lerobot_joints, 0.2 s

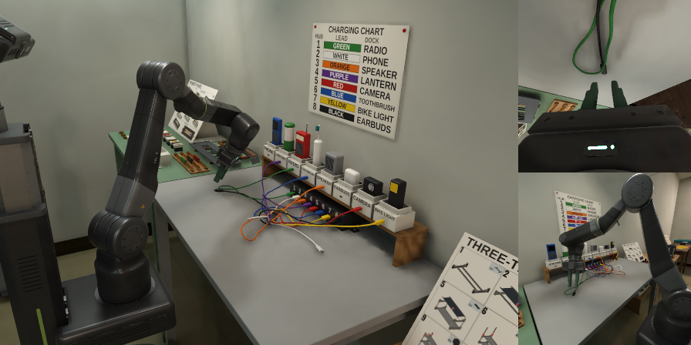R joints -28 33 76 27 80 -111, 465 263 58, -32 34 -88, -74 -67 1, 25. Torso joints 279. Base. Camera -68 -1038 610, 44 82 -36, 88 -47 1
{"j1.pos": -27.9, "j2.pos": 32.9, "j3.pos": 75.8, "j4.pos": 27.3, "j5.pos": 80.3, "j6.pos": -111.3, "grip.pos": 23, "t1.pos": 278.6, "forward.pos": 0.0, "left.pos": 0.0, "turn_left.pos": 0.0}

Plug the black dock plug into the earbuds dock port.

{"j1.pos": -28.0, "j2.pos": 33.2, "j3.pos": 75.5, "j4.pos": 27.5, "j5.pos": 80.5, "j6.pos": -112.0, "grip.pos": 23, "t1.pos": 278.6, "forward.pos": 0.2, "left.pos": 0.0, "turn_left.pos": 0.0}
